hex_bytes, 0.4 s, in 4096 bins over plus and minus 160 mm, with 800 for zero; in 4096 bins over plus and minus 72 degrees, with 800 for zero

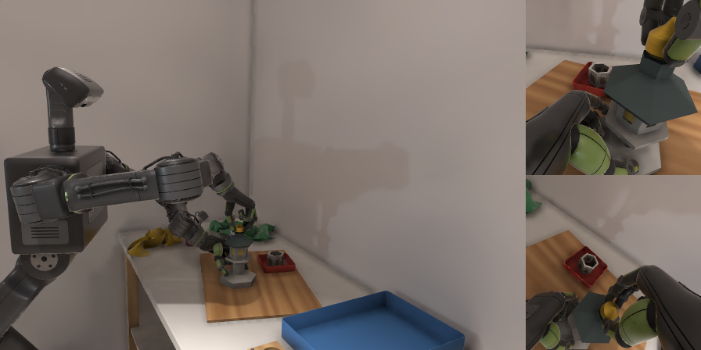R -62 384 1179, -3 100 2, 91 2 41, 18, tips 14 31 124, 24 64 125, 6 64 124, -10 40 62, -21 39 56. L -73 530 1198, 47 74 -48, -72 1 -69, 46, tips 23 -5 124, 18 -89 125, 6 -44 73, -10 -41 65, -22 -39 58. Base. Camera 569, 1 18 98, 100 -3 0

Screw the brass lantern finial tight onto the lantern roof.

80780C8057F2801D44F8580C8017FC80080080080080080080280C7D87F97FD7EC7FD7FF7FC8008008008C0800800800800800800800800800800800800800800800800800800
